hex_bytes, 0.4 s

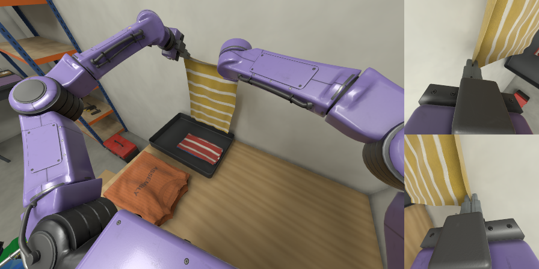R 128 215 547, 23 43 88, 23 -90 38, 5. L -72 210 668, 42 59 69, -30 81 -50, 2. Base. Head 22 48. Camera 1546, 0 74 67, 100 0 0

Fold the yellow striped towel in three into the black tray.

7FE7F38097F9802804FFF7FC80B80B800800800F38800800800800800
